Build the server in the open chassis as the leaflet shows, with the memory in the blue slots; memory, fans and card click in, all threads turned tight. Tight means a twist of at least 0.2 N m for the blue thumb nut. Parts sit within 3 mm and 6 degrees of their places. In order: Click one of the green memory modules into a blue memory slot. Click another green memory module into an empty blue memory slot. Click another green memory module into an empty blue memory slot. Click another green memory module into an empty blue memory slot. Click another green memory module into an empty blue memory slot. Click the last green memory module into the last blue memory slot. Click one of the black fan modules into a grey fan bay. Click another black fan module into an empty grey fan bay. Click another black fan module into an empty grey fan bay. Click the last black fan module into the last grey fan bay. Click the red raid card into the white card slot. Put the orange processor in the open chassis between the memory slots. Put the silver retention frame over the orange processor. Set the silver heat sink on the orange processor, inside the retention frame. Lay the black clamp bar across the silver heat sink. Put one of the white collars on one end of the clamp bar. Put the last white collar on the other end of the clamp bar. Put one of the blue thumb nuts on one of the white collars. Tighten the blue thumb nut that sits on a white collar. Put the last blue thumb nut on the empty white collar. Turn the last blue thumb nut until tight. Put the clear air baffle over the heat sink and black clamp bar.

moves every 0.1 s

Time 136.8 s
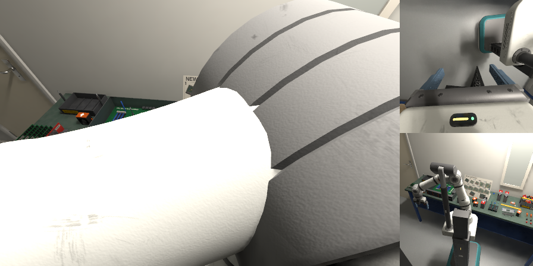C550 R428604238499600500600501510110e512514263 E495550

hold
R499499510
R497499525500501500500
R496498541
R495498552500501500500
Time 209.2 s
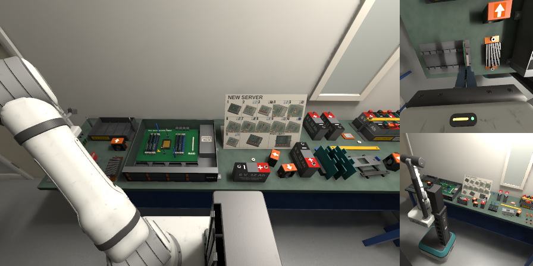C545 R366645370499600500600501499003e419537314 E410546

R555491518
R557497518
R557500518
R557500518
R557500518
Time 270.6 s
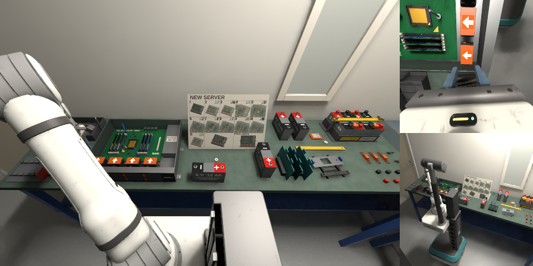C545 R369649368500600500516500401037e422535314 E410546

R451495497500465500500
R449499497500464500500
R450500497500464501500
R451501498500463501500
R451501498500463501500
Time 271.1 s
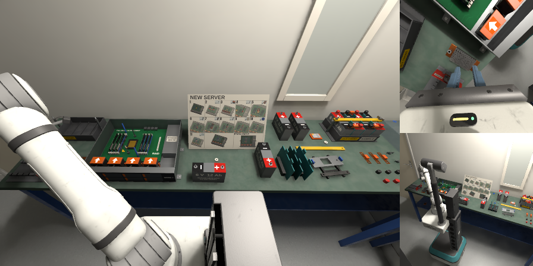C545 R344648366500600500572500430028e409545314 E410546

R450501497500464500500
R450500497500464500500
R451502498500464501500
R453507498500465501500
R458515498500469501500
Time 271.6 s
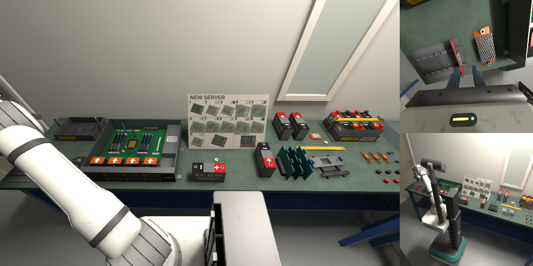C545 R319650365500600500599500486028e394561316 E410546

R472523498500480500500
R487527499500490500500
R497518500
hold
hold
hold
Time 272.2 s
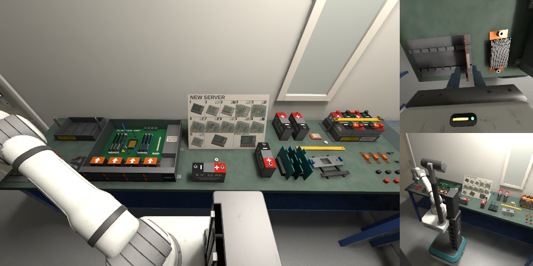C545 R314658365500600500600500499028e388572317 E410546

R501500500
hold
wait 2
R501512504
R502524507
R502531507
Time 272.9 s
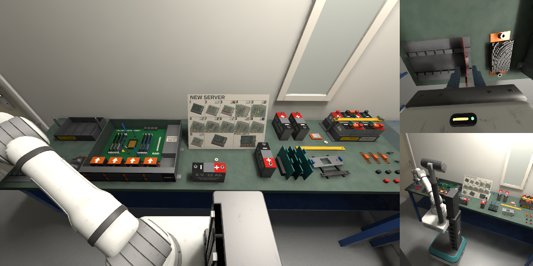C545 R315665367500600500600500499028e388574318 E410546

R501526503
R501515500
R500505500
hold
hold
R500500499500501500472
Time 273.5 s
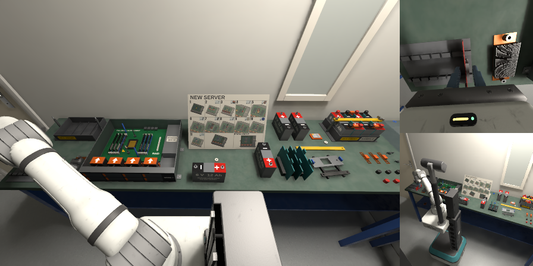C545 R315670367500600500600500499028e387578319 E410546

hold
hold
hold
hold
hold
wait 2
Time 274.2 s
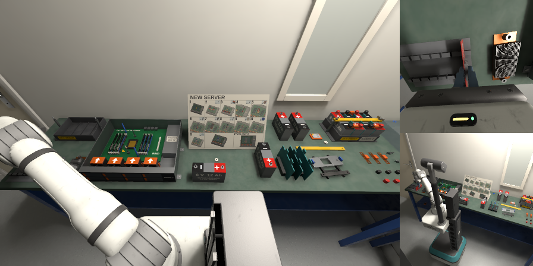C545 R315670367500600500600500498008e387578319 E410546

R500485500
R500470501
R501453501
R504447501
R512445504
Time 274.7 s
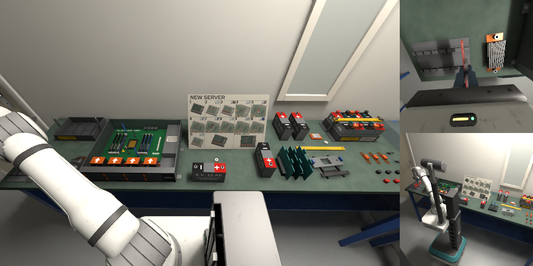C545 R316652367499600500600501498008e390570318 E410546

R523451507
R537463512
R547477515
R553489517
R555496517
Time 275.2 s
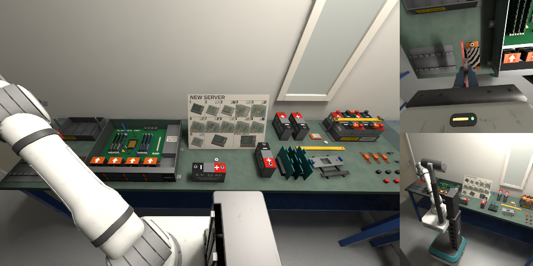C545 R337638374499600500600501498008e403552317 E410546

R555499517
R555499517
R555499517
R555499518
R555499518
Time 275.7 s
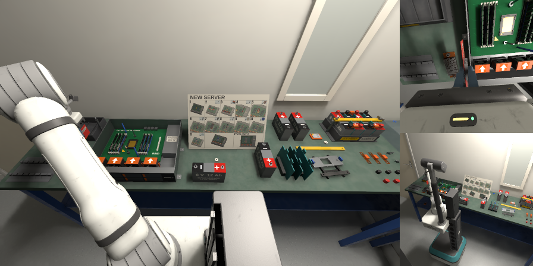C545 R365638383499600500600501498008e419541319 E410546

R555499517
R555499517
R555500517
R555500517
R555499517
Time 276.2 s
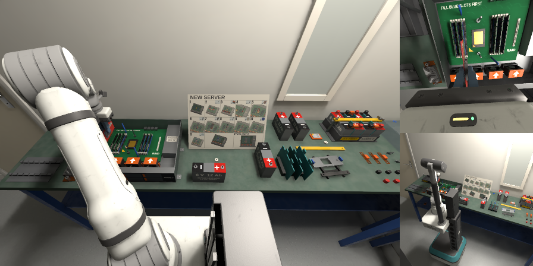C545 R393638391499600500600501498008e433535321 E410546

R555499517
R555499518
R555500517
R555500517
R555502517
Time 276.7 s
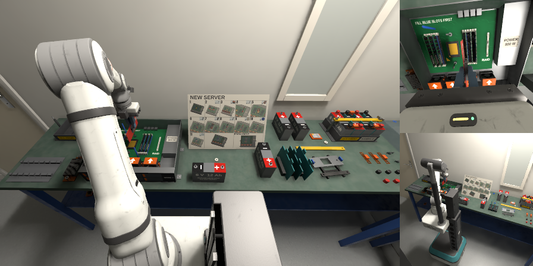C545 R421638400499600500600501498008e445532324 E410546

R553505517
R549517515
R542530513
R529543509
R516548506500500500500
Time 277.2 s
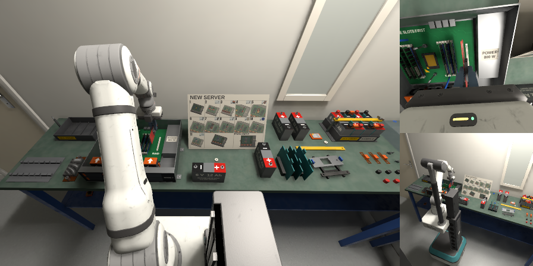C545 R441652406500600500600500498008e454537332 E410546

R506544501
R501535500
R500519499
hold
R500499500
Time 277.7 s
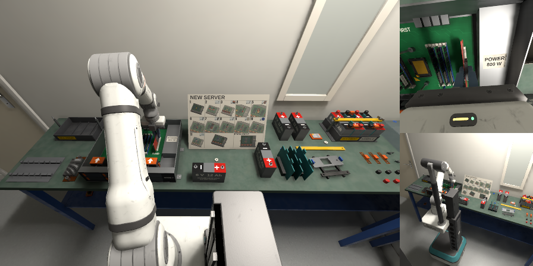C545 R442664406500600500600500498008e453543339 E410546

hold
hold
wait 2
R500501499
R501504499
R501508499500499500500
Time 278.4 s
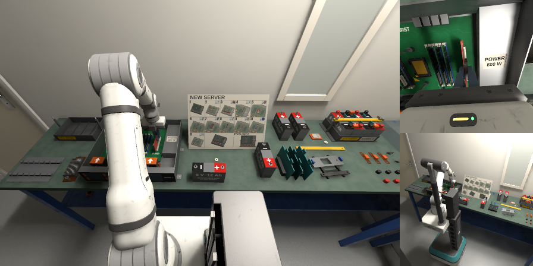C545 R443665406500600500600500499008e453543339 E410546

R501511499
R500512499
R500512500
R500515500
R500519500
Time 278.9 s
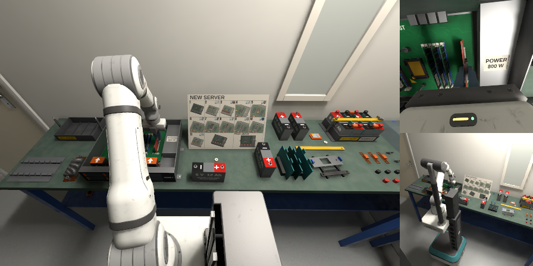C545 R443668407500600500600500499008e453545342 E410546

R500519501
R500518501
R500509501
R500500501
R500498501
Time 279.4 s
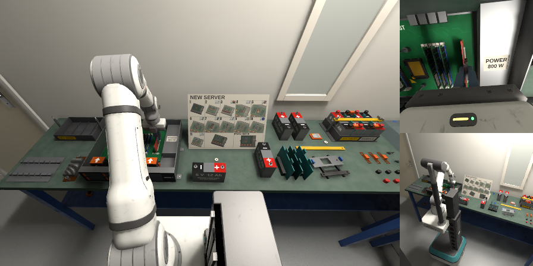C545 R443668406500600500600500499008e453544340 E410546

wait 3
R500497501
hold
hold
R500497501500500500512
hold
hold
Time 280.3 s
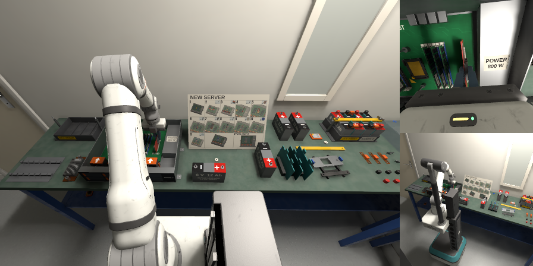C545 R443668406500600500600500499009e453545340 E410546

hold
hold
hold
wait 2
R500489500
R500477499
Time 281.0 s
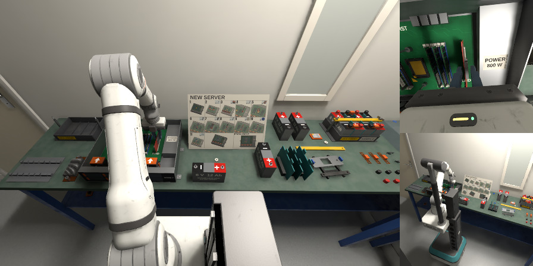C545 R443664406500600500600500499020e453544339 E410546

R500465496
R501461490
R504466478
R506475466500500500538
R507487462
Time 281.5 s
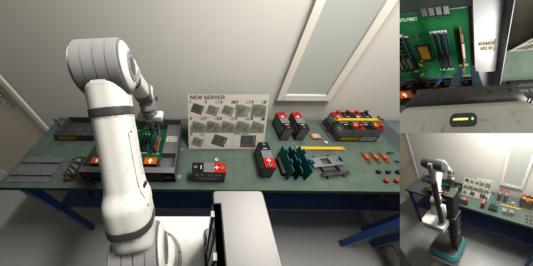C545 R444649396500600500600500499022e455533327 E410546

R505495467
R503500480
R501500492
hold
hold
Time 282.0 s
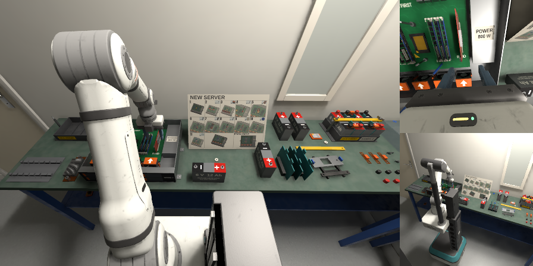C545 R445648389500600500600500499058e456528320 E410546

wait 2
B499500500
B495500500
B490500500
B485500500
B479500500
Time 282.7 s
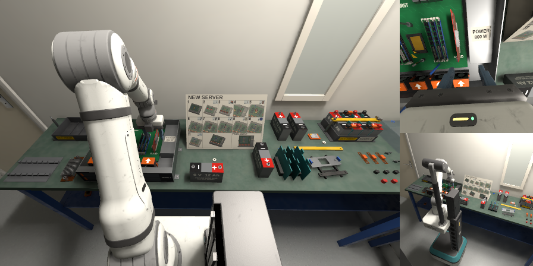C545 R445648389500600500600500499058e456528320 E410546

B474500500
B469500500
B464500500
B459500499
B455500499
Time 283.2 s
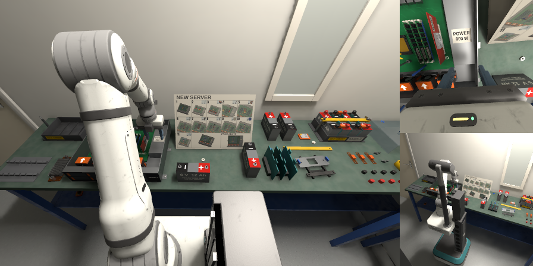C545 R446648389500600500600500499058e457528320 E410546

B452500499
B449500499
B446500499
B444500499
B443500499
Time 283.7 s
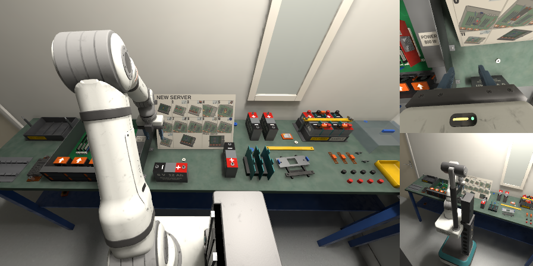C545 R445648389500600500600500499058e456528320 E410546

B441500499
B440500498
B441500498
B442501498
B442501498
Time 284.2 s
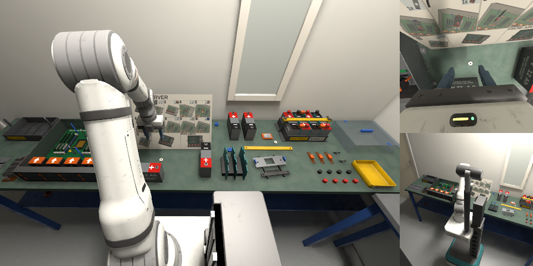C545 R445648389500600500600500499058e457528320 E410546

B444501498
B446501499
B449501499
B452501500
B455501500
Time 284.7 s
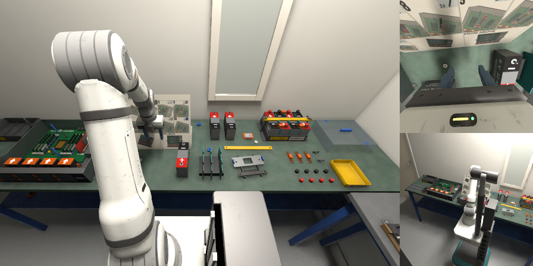C545 R445648389500600500600500499058e456528320 E410546

B459501501
B464501501
B469501502
B473501502
B478501502
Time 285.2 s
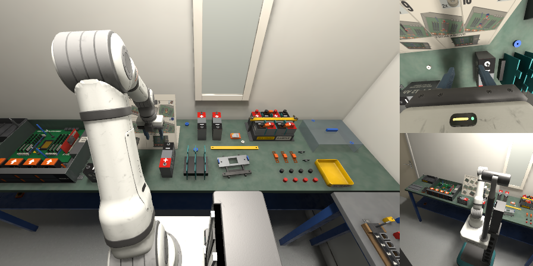C545 R445648389500600500600500499058e456528320 E410546

B484501502
B490501502
hold
hold
hold
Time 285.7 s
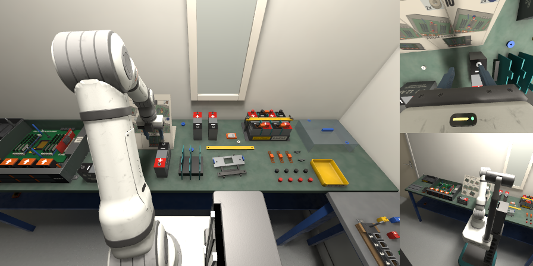C545 R445648389500600500600500499058e456528320 E410546

hold
hold
R512498504500505500500 B500500500
R525497509500511500500
R540498513500517500500
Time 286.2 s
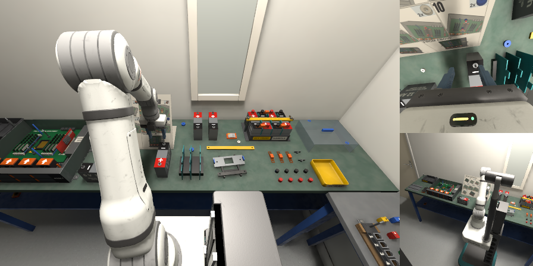C545 R450648390500600500600500492058e459528321 E410546

R547499516500520500500
R551500517500522500500
R552500518500523500500
R552501518500523499500
R552500518500523499500
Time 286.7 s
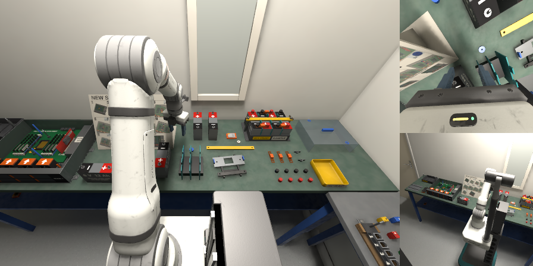C545 R475648399500600500590500456058e470532326 E410546

R551500517500522499500
R552500517500522500500
R552500518500522500500
R552500518500523499500
R551500518500523499500
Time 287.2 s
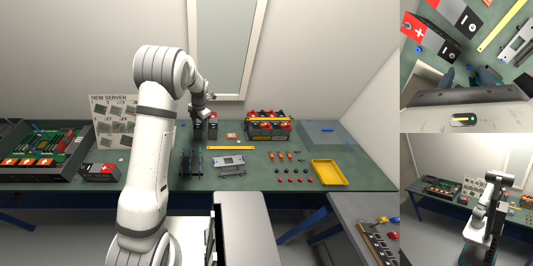C545 R502648407500600499565500424058e482538333 E410546

R551500518501523499500
R552500518501522500500
R552500517500522500500
R552501517500523500500
R551504518500522499500
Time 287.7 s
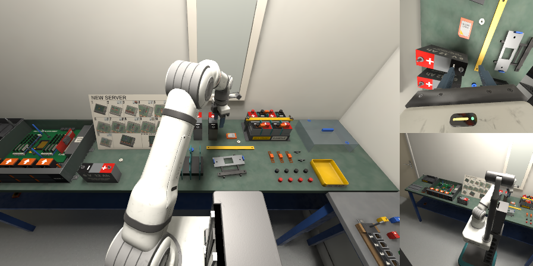C545 R528648416499600500530500405058e495549339 E410546

R549513517500521499500
R544525515500519499500
R532539511500515500500
R520546507501509500500
R508544503501504499500
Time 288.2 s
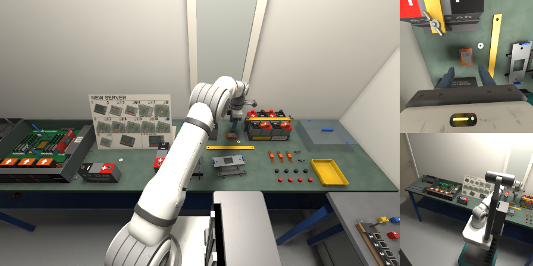C545 R547662422499600500501500400058e507568347 E410546

R502534501
R499519500
hold
R500500500
hold
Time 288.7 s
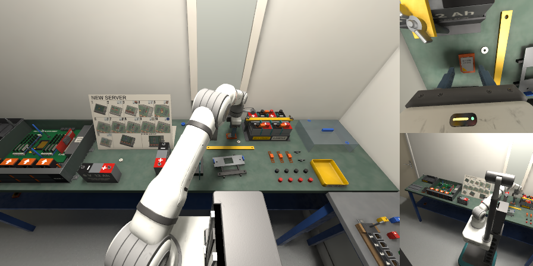C545 R548671423500600500501500400058e508573349 E410546

hold
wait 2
R500510499
R500521498
R500526498
R500520499
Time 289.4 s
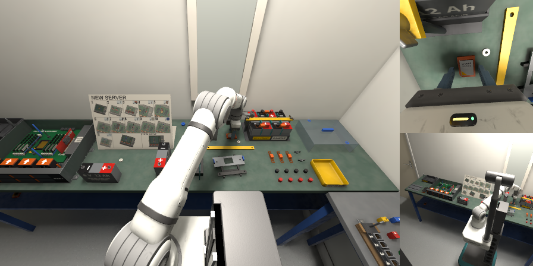C545 R548678422500600500501500400058e509576350 E410546

R499512499
hold
hold
hold
R500499500500500500482
hold
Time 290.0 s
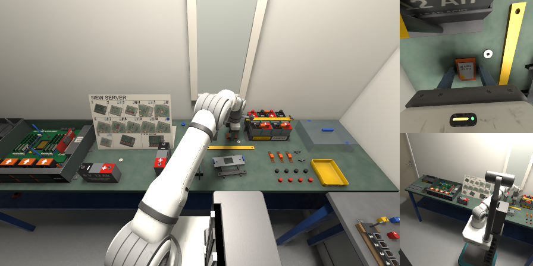C545 R548681422500600500501500400058e509577351 E410546

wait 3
R500500500
hold
hold
R500486500
R500471500
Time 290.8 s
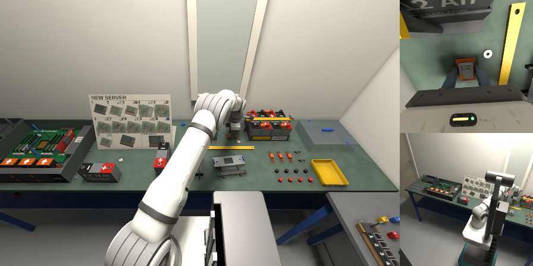C545 R548679422500600500501500400043e509576350 E410546

R500455501
R498449499
R491445497500498500500
R482449491500496500500
R469460485499492500500
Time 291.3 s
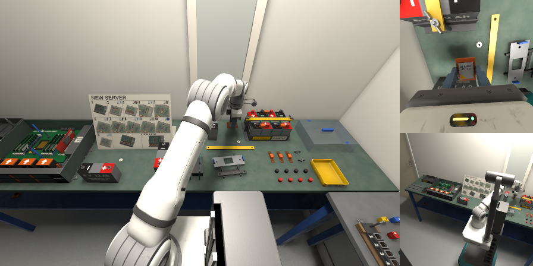C545 R545655421501600501503501400043e504561344 E410546

R459473480499490501500
R452485477499489501500
R450493476500488500500
R449498475500488500500
R449500475500488500500
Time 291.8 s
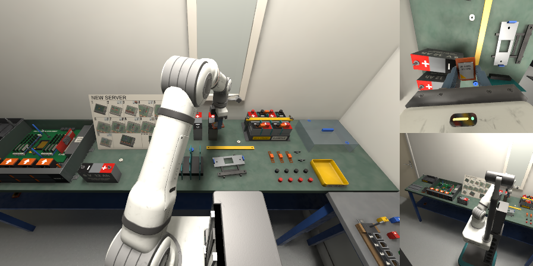C545 R522647410501600500523500403043e491543335 E410546

R449500475500488501500
R449500475499488501500
R449499476499488500500
R449499476500488500500
R449499475500488501500
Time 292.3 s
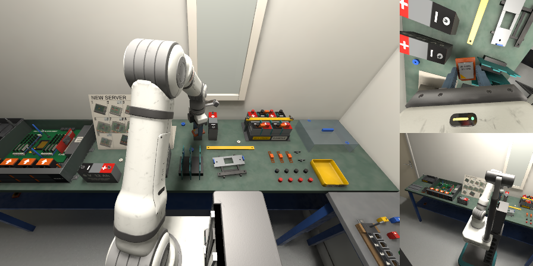C545 R496647397501600500543500410043e478532326 E410546

R450499474500487501500
R450500475500488500500
R449500476500488500500
R449499475499488500500
R450499476499488501500
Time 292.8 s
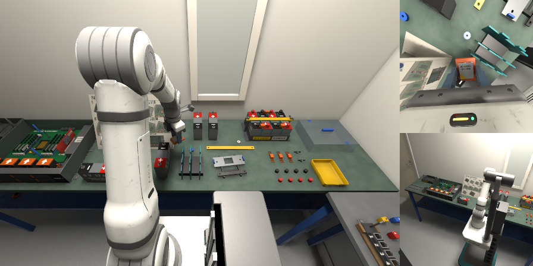C545 R470647385501600500561500421043e467526317 E410546

R455499478500489501500
R462500482500491501500
R477500489500494500500
R491500495
hold
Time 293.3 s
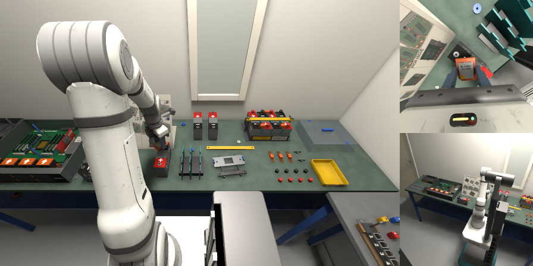C545 R454647377500600500571500430043e461523312 E410546

hold
hold
hold
B504500500
B511500500
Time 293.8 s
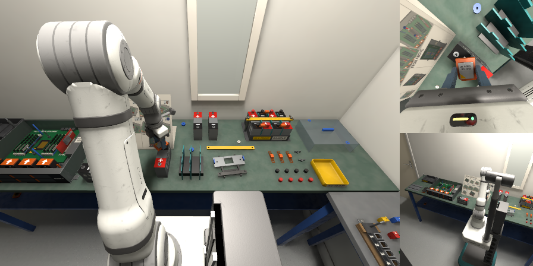C545 R454647377500600500571500430043e460523312 E410546

B520500500
B528500499
B536500499
B542500499
B548500499
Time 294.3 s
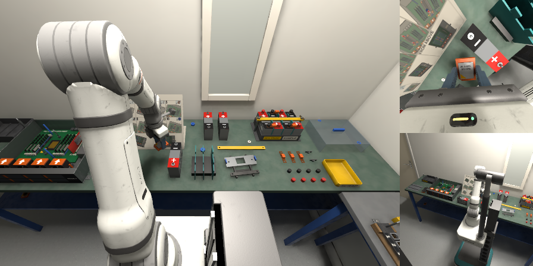C545 R454647377500600500571500430043e463523312 E410546

B553500498
B556500498
B558500498
B558500497
B558499497
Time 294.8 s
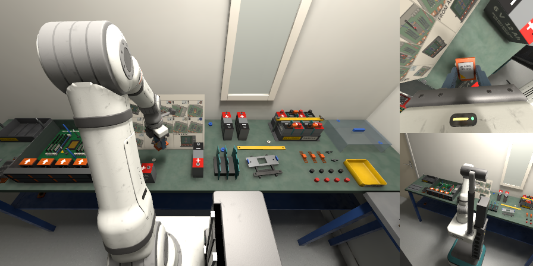C545 R454647377500600500571500430043e464523312 E410546

B555499497
B551499497
B546499497
B541499497
B534499497
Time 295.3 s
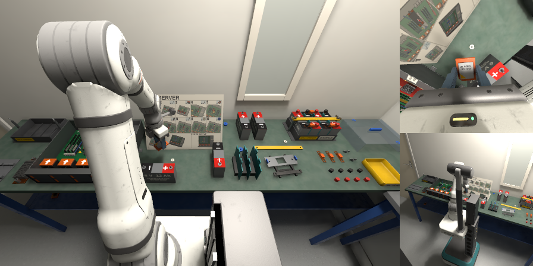C545 R454647377500600500571500430043e463523312 E410546

B526499498
B517499499
B509499500
hold
hold
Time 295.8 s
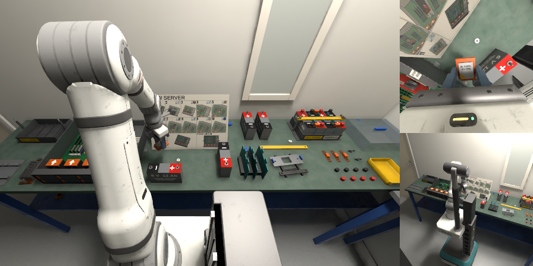C545 R454647377500600500571500430043e461523312 E410546

hold
R485500503500497500500 B500500500
R469500507500493500500
R453500511500490500500
R447500513500488500500
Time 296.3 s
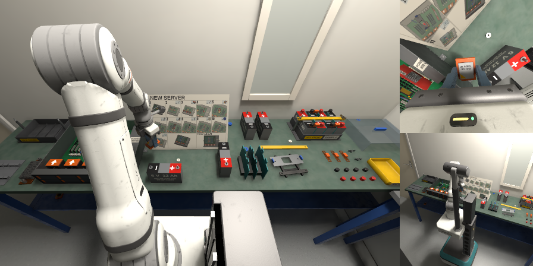C545 R441647380501600500578500437043e456525314 E410546

R443499514500487500500
R441500514500487501500
R441500514500487501500
R442500514500487501500
R442500514500487501500
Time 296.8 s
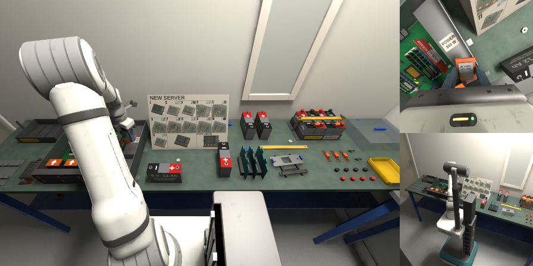C545 R411647388500600500590500457043e442531320 E410546

R442500514500487501500
R442500514500487500500
R442500514501487500500
R442500514501487501500
R442500514500488501500
